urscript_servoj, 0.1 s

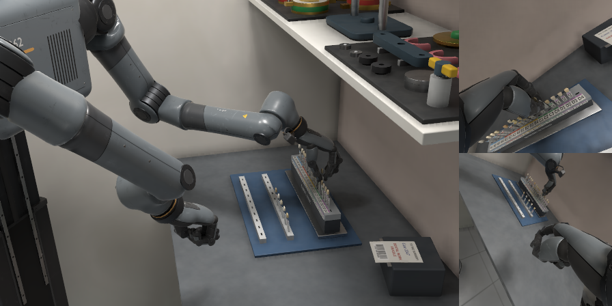R joints 92 47 -120 103 -118 9 -145, 442 -18 157, 1 0 -100, 46 89 0, 0, tips 36 77 95, 30 110 121, 6 41 65, -13 37 59. L joints 6 26 -6 89 -2 -64 49, 580 423 129, 4 2 -100, -81 -58 -4, 8, tips 24 -41 123, 24 -54 124, 6 -76 125, -15 -76 121. Torso joints 877. Base. Camera 890 -783 804, -38 81 -44, 91 41 -4
servoj([1.6128, 0.8220, -2.0941, 1.8015, -2.0611, 0.1654, -2.5296]) # right
rq_move(255) # right
set_thumb([0.036, 0.077, 0.095]) # right
set_index([0.030, 0.110, 0.121]) # right
set_middle([0.006, 0.041, 0.065]) # right
set_ring([-0.013, 0.037, 0.059]) # right
servoj([0.1034, 0.4568, -0.1084, 1.5549, -0.0303, -1.1094, 0.8551]) # left
rq_move(235) # left
set_thumb([0.024, -0.041, 0.123]) # left
set_index([0.024, -0.054, 0.124]) # left
set_middle([0.006, -0.076, 0.125]) # left
set_ring([-0.015, -0.076, 0.121]) # left
set_torso([0.877])
set_base([0.000, 0.000, 0.0000])

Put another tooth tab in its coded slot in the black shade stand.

set_index([0.029, 0.110, 0.121]) # right
set_middle([0.006, 0.040, 0.065]) # right
servoj([0.1002, 0.4554, -0.1089, 1.5562, -0.0330, -1.1074, 0.8567]) # left
rq_move(255) # left
set_thumb([0.025, -0.055, 0.117]) # left
set_index([0.023, -0.041, 0.118]) # left
set_middle([0.006, -0.075, 0.125]) # left
set_ring([-0.016, -0.076, 0.121]) # left
